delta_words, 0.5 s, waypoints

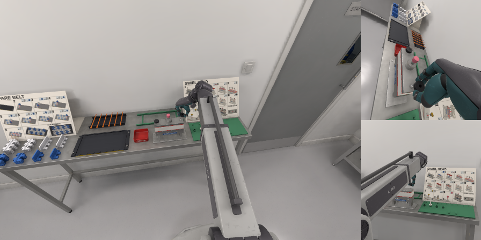R 11 597 690, 1 100 0, -89 1 45, 21, tips 15 28 122, 24 63 123, 6 65 122, -8 28 67, -16 31 58. Base. Head -12 43. Camera 786, 0 68 73, 100 0 0

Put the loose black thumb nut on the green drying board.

R right 120 down 30 cw 30 close 15t502520492i498488497m500491497r500501497l501500500 B500500500
